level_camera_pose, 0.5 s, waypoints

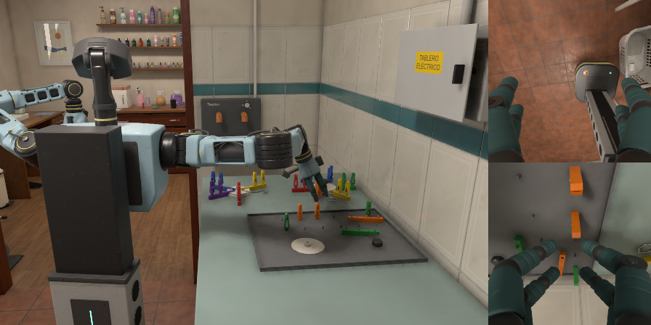R 255 474 1236, 41 91 2, -6 0 100, 25, tips 19 -21 131, 19 21 131, -19 20 131, -19 -20 131. L -648 356 1460, 0 100 0, 100 0 -8, 112, tips 19 66 131, 19 -66 131, -19 -66 131, -19 66 131. Base. Camera 582, 0 28 96, 100 1 0
R564618559541591502494500600025t500500500i500500500m500500500r500500500 L338589615500600500600500492112t500500500i500500500m500500500r500500500 B500500500

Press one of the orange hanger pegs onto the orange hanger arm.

R567628562540592503491500600015t500505500i500494500m500496500r500505500
